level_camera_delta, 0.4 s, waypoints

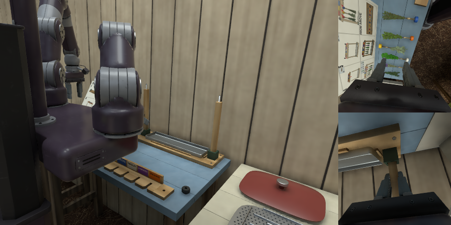R -116 359 1106, 51 54 67, -80 0 60, 21. L -478 227 1079, 0 100 0, -59 0 -81, 46. Base. Camera 1277, 1 26 96, 100 -5 0

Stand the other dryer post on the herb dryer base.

R494497492500500500527 L530531498500506500500 B500500500
